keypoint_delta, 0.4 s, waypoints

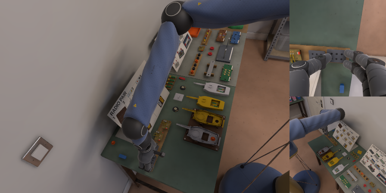R -108 908 319, 1 100 4, -41 4 -91, 30, tips 0 -27 176, 15 25 178, -15 25 178. Base. Camera 979, -12 78 62, 99 15 0

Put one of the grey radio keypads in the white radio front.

R630491559494501482506499509t500505498i500497499m500497499 B500500500
